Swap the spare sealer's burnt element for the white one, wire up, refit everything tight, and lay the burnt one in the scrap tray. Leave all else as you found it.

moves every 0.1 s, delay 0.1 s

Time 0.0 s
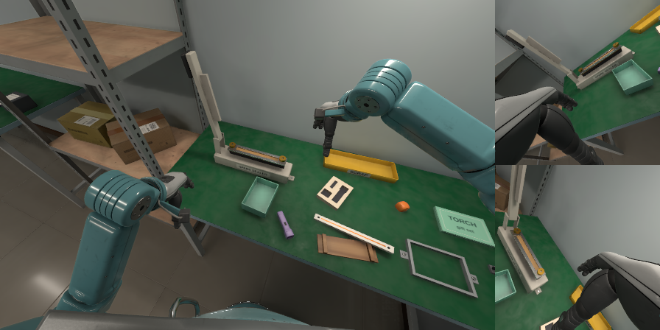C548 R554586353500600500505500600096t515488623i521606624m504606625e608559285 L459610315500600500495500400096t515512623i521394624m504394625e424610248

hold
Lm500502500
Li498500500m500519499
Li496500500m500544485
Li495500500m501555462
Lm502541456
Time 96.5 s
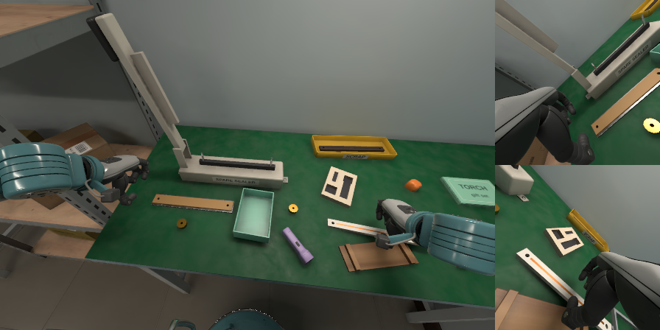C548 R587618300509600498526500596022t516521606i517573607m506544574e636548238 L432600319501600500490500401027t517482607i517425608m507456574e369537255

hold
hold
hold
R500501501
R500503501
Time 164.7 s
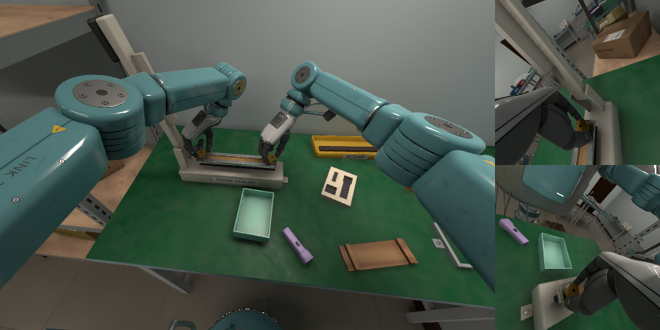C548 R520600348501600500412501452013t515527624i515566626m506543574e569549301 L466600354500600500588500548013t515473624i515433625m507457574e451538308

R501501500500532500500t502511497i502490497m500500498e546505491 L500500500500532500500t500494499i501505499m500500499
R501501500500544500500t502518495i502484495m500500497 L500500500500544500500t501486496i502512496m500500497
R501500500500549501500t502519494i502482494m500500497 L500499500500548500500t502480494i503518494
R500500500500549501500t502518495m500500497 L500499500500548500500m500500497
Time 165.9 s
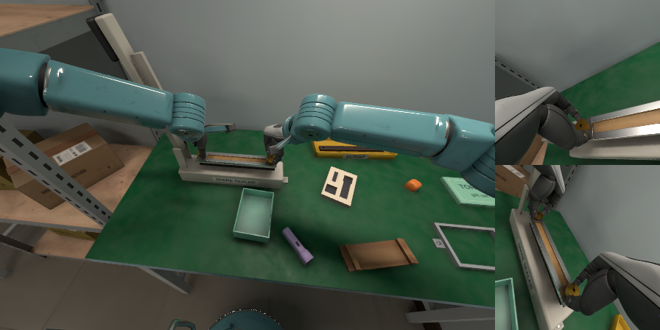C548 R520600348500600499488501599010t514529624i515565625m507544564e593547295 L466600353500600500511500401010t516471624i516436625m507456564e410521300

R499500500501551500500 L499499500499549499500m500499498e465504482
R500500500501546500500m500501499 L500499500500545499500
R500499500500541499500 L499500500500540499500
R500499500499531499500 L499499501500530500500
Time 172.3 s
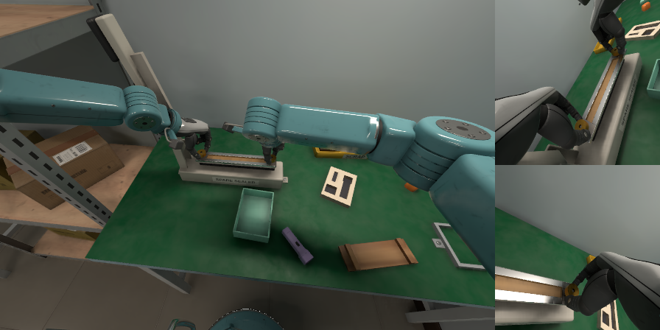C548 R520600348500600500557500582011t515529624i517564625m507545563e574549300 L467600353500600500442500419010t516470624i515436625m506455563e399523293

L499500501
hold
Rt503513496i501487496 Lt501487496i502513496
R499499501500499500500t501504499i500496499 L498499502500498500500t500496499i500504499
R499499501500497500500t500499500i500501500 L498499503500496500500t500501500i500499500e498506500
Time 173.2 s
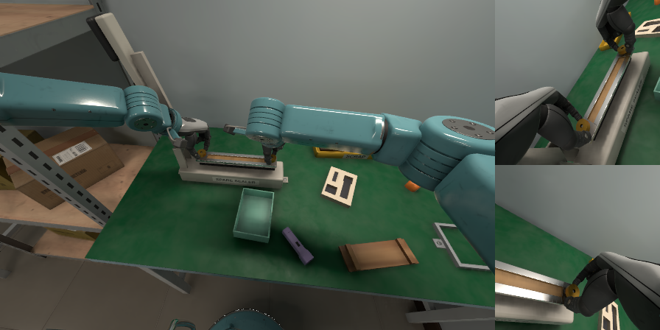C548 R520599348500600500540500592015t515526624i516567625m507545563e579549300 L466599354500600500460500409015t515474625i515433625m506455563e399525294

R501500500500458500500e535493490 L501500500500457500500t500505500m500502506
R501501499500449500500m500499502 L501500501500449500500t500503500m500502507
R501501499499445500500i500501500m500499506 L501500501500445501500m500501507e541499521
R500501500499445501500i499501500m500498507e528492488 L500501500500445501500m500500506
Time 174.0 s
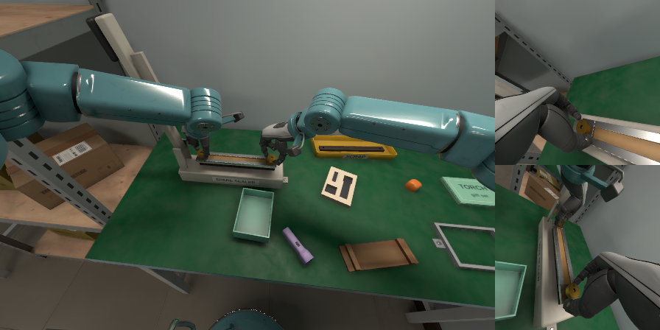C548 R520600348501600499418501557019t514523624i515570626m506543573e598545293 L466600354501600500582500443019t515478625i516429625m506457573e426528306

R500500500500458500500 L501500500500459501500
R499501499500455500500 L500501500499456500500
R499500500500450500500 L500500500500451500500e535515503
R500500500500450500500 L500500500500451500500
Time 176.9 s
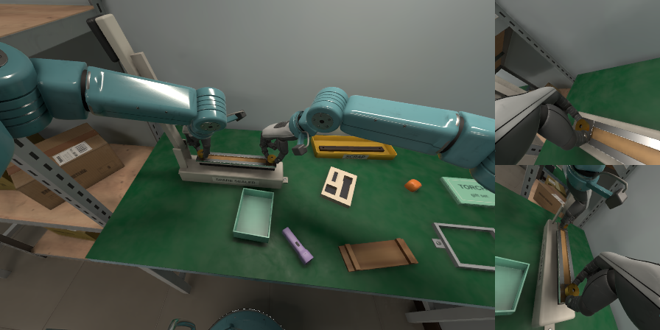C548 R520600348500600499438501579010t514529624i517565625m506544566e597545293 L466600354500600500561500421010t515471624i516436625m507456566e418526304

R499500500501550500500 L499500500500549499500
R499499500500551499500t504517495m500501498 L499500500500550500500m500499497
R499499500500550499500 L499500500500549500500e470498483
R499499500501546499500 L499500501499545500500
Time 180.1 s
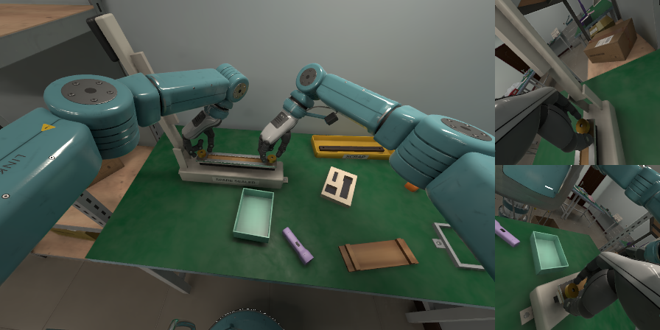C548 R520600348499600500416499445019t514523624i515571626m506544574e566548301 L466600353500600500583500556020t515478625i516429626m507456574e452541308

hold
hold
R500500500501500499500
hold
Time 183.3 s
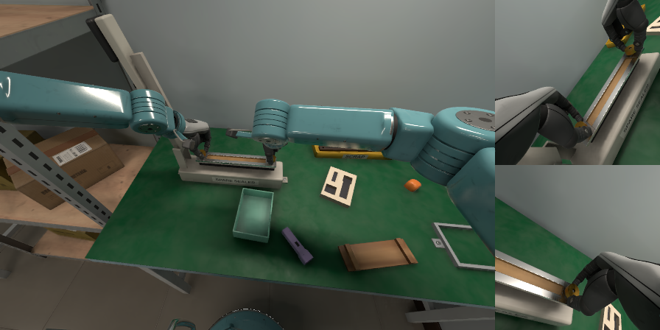C548 R519600348499600500545501589009t511530624i517564625m506545563e576546300 L467600353501600500454500411005t521467623i517439625m507455562e399524294

R499499500500512499500 L494500503500510500500
R499500500500498500500 L499500500500498500500t493470486
Rt514534485
Lt493471487i504528486
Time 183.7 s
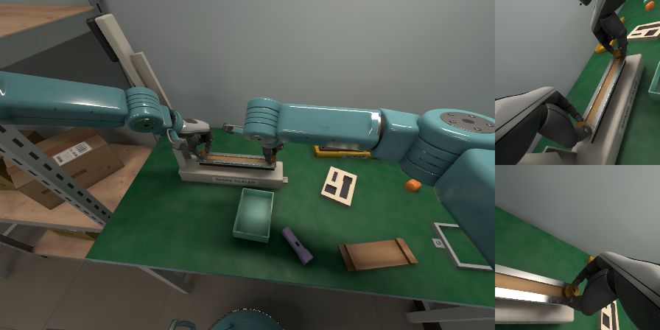C548 R519600348499600500549500587009t513530624i517564625m506545563e575546301 L469600352501600500448501415000t519457620i518448622m507455562e399524294

Lt500479490
Lt500479490
L499501501500500500500t500478490
Lt500478489i504523487
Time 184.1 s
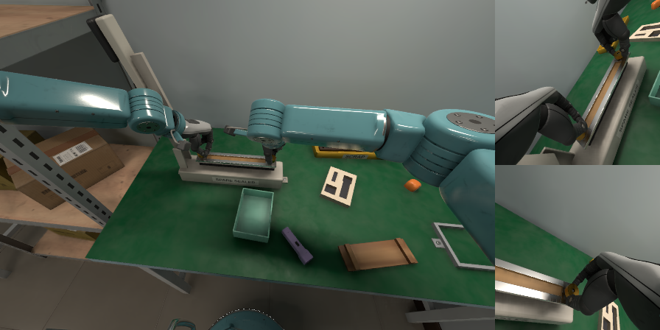C548 R520600348500600500549500587010t513530624i517564625m506545563e576546301 L469600352502600500448501415000t520456621i518448622m507455562e399524294

Lt500477489i504524487
L498501501
L500500500500500500500
Rt513535484 Lt500477488i505526486
Li505525486
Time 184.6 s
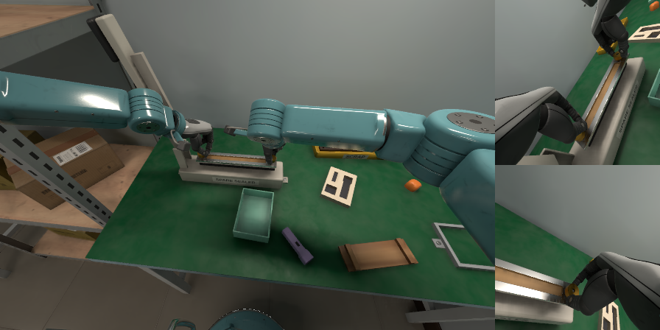C548 R520600348500600500549500587010t513530624i516564625m506545563e576546300 L470599352502600501447502415000t520455621i517447623m507455562e399524294

Lt500478487
Rt514533486i505469486
Rt507517495i501485495 Lt500484490i504519489m500500502
Rt499500500i501500500 Lt498502498i501502498
Rt500499500i501501500 Lt496520502i498484503m499501506
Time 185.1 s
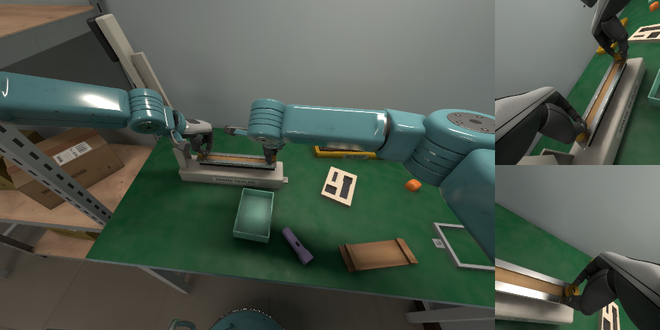C548 R520600348500600500549500587011t513529624i516565625m506545563e576546300 L470599352502600500447502415000t519456620i517447623m507455564e399524294

Rt501499500i501501500 Lt496525503i497478504m499501509
Rt501498500i500501500 Li498480503
Rt501497500i500502500 Li499490501m500500505
Rt501490500i499509500m500499505 Lt500502501
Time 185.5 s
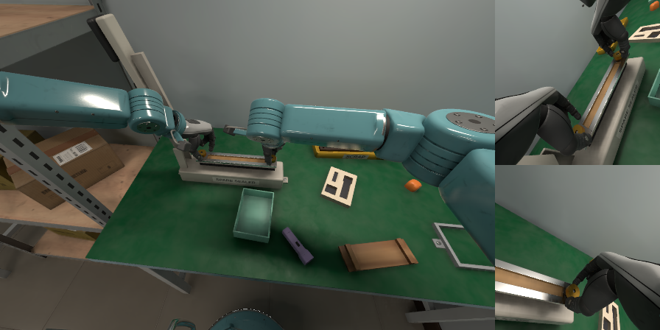C548 R520600348500600500550500587015t513526624i516567626m506545563e576546301 L470599352502600500447502415024t515480623i515426626m506456572e399524294

Rt502491500i499510500m500498507 Lm500500502
Rt502494500i499506500m500498508 Lt500498501
Rm500500506
Rm500501504
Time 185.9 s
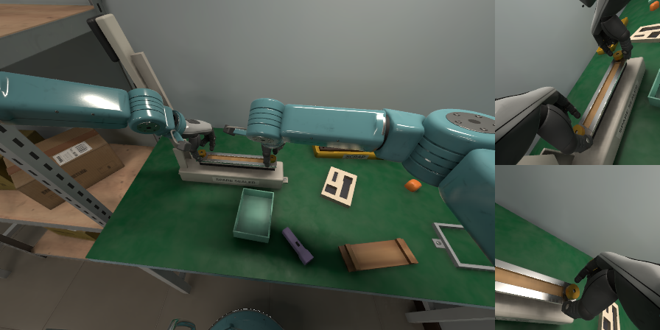C548 R520600348500600500550500587026t515518624i515576626m506543572e576546301 L470599352502600500447502415024t516479624i515425627m506456574e399524294

Lt500499500
L496500502500499501500
Rm500500501 L489501506499496503500
R500500500500488500500 L489501506499493503500
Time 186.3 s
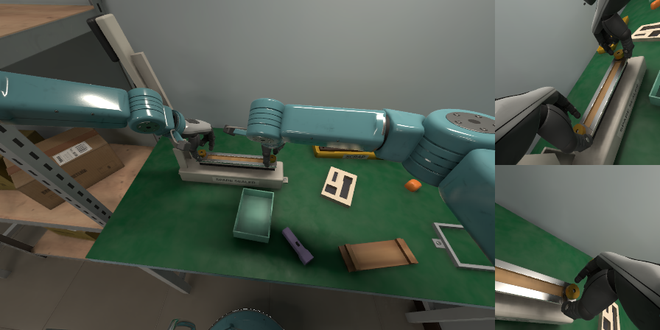C548 R520600348500600500550500587027t515518624i515576626m506544574e576546301 L467600353500600500449500414023t516479624i515425627m506456574e399524294

R501500500500469500500 L495501503500491501500t499499500
R501500500500460500500 L500500500500484501500
R501500499500461500500e533494490 L501500500500474501500
R500499500500472501500 L500500500500463500500e518500511
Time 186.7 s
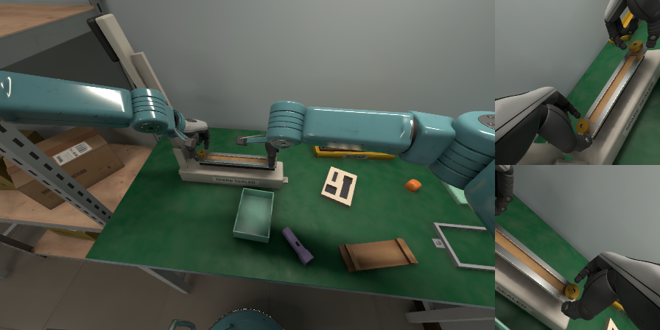C548 R520600348500600500497500600027t515518624i515576626m506544574e588545297 L466600354499600499478499402022t515478624i515425627m506456574e401524295

R500499500500487501500 L500500500500454500500
L500499500501449500500e535501518
L500500501501447500500
L500500501500447500500e544503517
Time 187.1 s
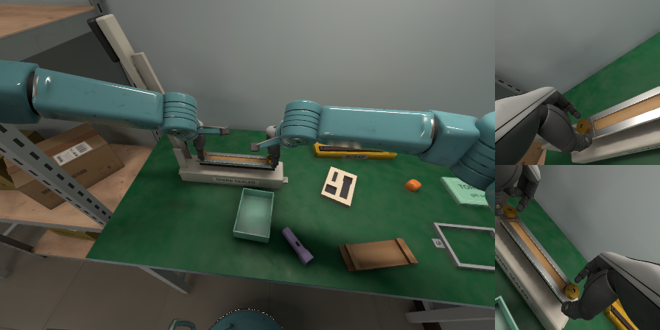C548 R520600348500600500491500600027t515518624i515576626m506544574e591544296 L466600354500600500541500409022t515478624i515425627m506456574e414525302

L500501500499447500500
L500500499500447501500
L501500499500447501500
L501500500500447500500e539515506
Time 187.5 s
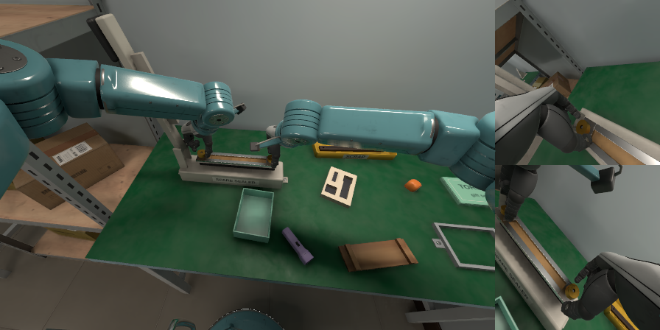C548 R520600348499600500491500600027t515518624i515576626m506544574e591544296 L466600354500600499593499464022t515478624i515425627m506456574e432530307

L500501500500447500500
L500500500500461501500
L500501499500482501500
L499500500
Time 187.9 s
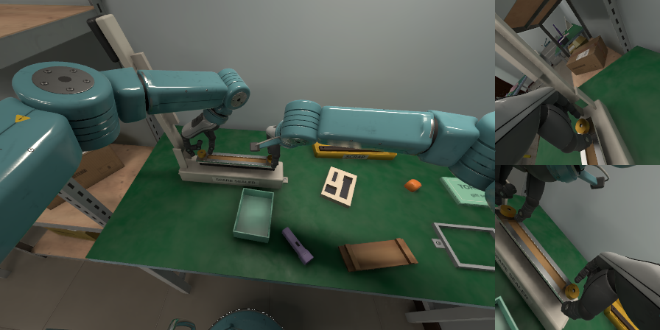C548 R520600348499600500491500600027t515518624i515576626m506544574e591544296 L466600354501600499598500519022t515478624i515425627m506456574e443535308

hold
hold
hold
Lt500498500i500507500
L500500500500501500500t500496500i500508500
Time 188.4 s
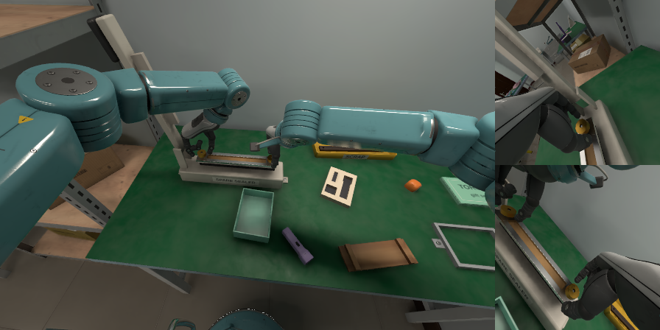C548 R520600348499600500491500600027t515518624i515576626m506544574e591544296 L466600354500600499598500519021t515477624i515426627m506456574e443535308

L500500500500503500500t500496500i500509500
L500500500500506500500t500496500i500508500
L500500500500511500500t500496500i501508500
L500500500500517499500t500496500i501504499
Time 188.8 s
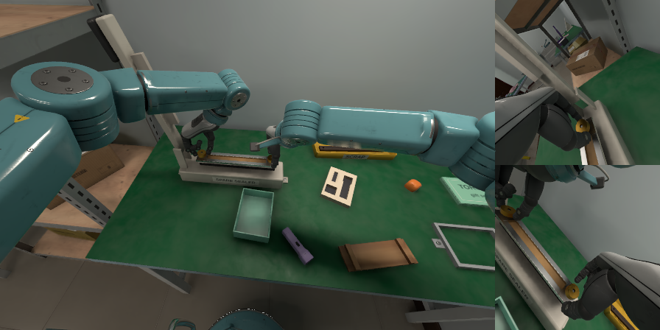C548 R520600348499600500491500600027t515518624i515576626m506544574e591544296 L466600354500600499600500506013t515473625i515435628m506456574e441534308

L500500500500526499500t500495499i502512497e482488499
L501500501500533500500t501481494i504524491m500500497
L501500500500536500500t501471488i506534484
L501500500500537500500t500478492i505527489m500500497
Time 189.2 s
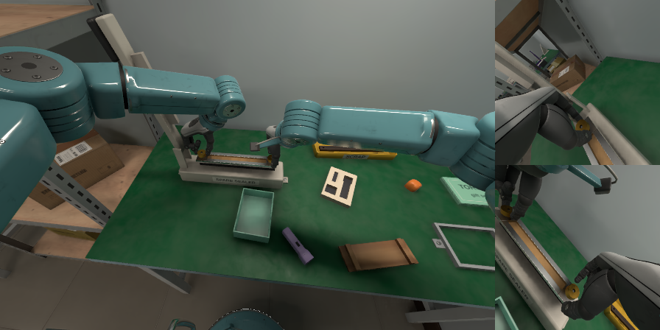C548 R520600348499600500491500600027t515518624i515576626m506544574e591544296 L466600354500600499594500466010t518471624i515437626m506456572e432530307

L500499500500537500500t497484495i504522492m500500497e473488494
L501499500500535499500t495481494i504525491m500500497
L501500499500527500500t494478492i505528488m500500497
L500500497500518500500t494475490i506530486m500500497
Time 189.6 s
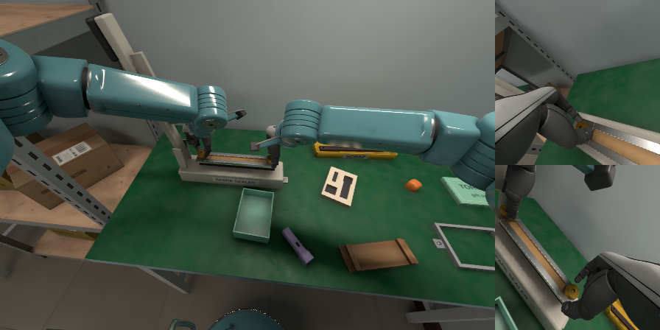C548 R520600348499600500491500600027t515518624i515576626m506544574e591544296 L466600354500600500567500426008t522470624i515438626m506456569e422526305

L499500497499513500500t494472489i507534484m500500497
L498500497499511500500t494471487i507536481m500500497
L497499496499511500500m500500497e490496496
L496500496499513500500m500500497e488495495
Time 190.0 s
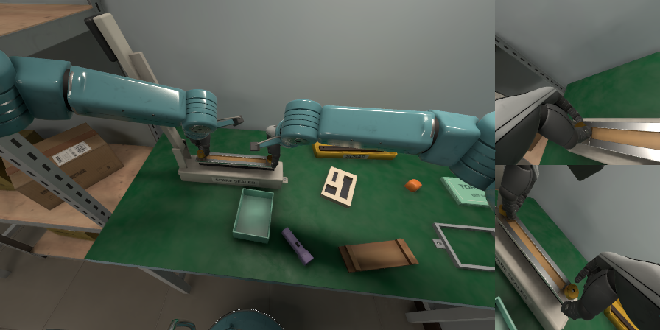C548 R520600348499600500491500600027t515518624i515576626m506544574e591544296 L467600354500600500549500413004t522467623i516440626m506455565e418525303

L496500496499521500500t493473488e480497492
L496499496499530500500e472496488
L495500496499535500500t497474488i507534482
L491502494499536501500t497485493i506529484m500499499
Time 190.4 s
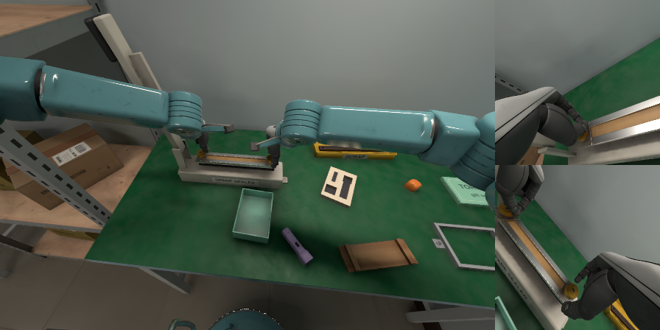C548 R520600348499600500491500600027t515518624i515576626m506544574e590544296 L468599355500600500513500401000t522454618i517447624m506456563e409524299

L491503495499536501500t497486493i506529484
L492504495498535501500i506530484e478500487
L493506495498535501500e485497490
L493506496498533501500
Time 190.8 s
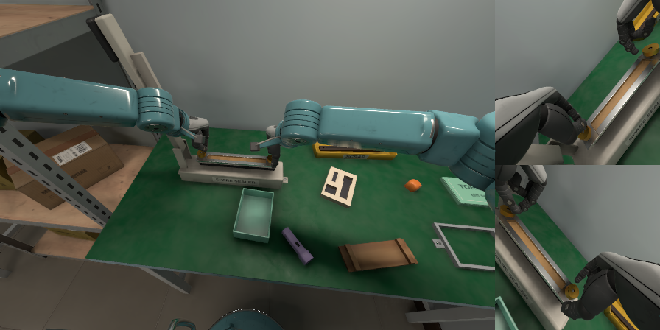C548 R520600348499600500491500600027t515518624i515576626m506544574e590544296 L467598354500600501454501411000t521453618i516447625m506455562e400523294

L494507496498520501500i507530482
hold
L495507496498500501500
hold
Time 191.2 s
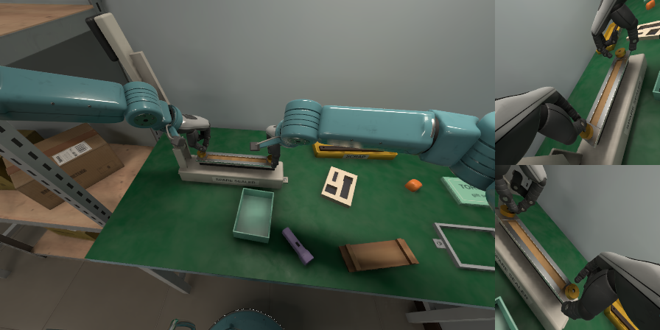C548 R520600348499600500491500600027t515518624i515576626m506544574e591544296 L467598354500600502443501418000t521453618i517447625m506455562e399522293

Lt497490496i505527486m500500499
L499500499500500500500t496498498i503519491m500499497
Lt496505501i502511495
Lt495512503i500503499
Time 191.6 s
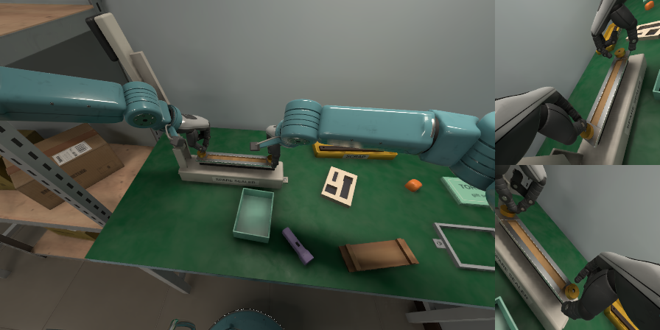C548 R520600348499600500491500600027t515518624i515576626m506544574e591544296 L467597355500600503443502418000t521456619i518447625m506454560e399523293

Lt495514503i498499500m500501501
Lt496511503m500502504
Lt499497499i501510496m500502506
Lt500493498i502512495
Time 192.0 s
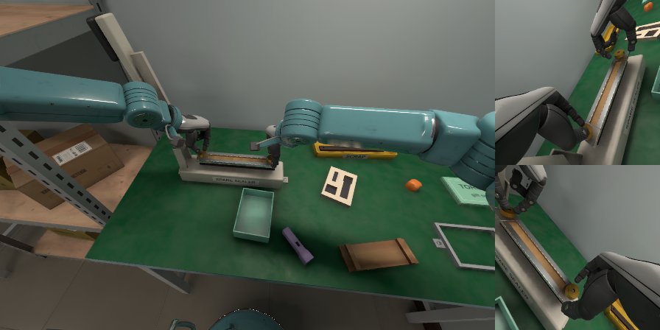C548 R520600348499600500491500600027t515518624i515576626m506544574e591544296 L467597354500600502443502418000t517466622i516446625m506456563e399523293

Lt500499500i501502498m500501504
Lt499511503i499488501m500500503
Lt498516504i498481502m500500507
L499501500t498517503i498482501
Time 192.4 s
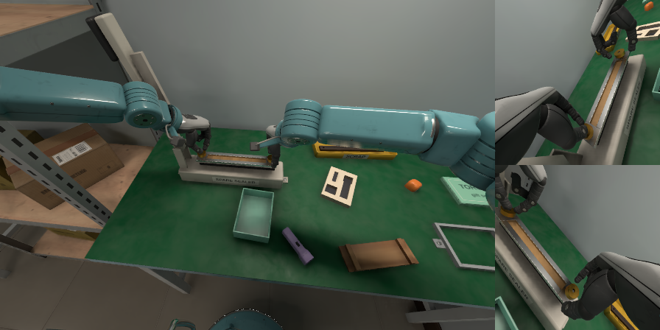C548 R520600348499600500491500600027t515518624i515576626m506544574e591544296 L467597354500600502443502418005t516467622i516438625m507456569e399522294

Lt499515502i499491500m500500505
hold
Lt500502500m500500502
L499501500t500498500
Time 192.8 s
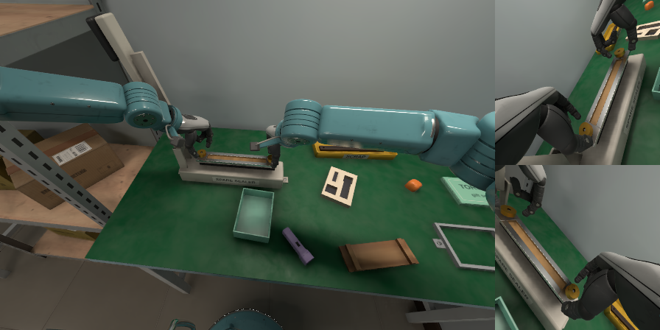C548 R520600348499600500491500600027t515518624i515576626m506544574e591544296 L467598354500600502443501418023t515481624i515429625m507456574e399523294

L498503499498498500500t500497500
L497505499497496500500
L498503499498493500500
L500501499500487500500t500499500
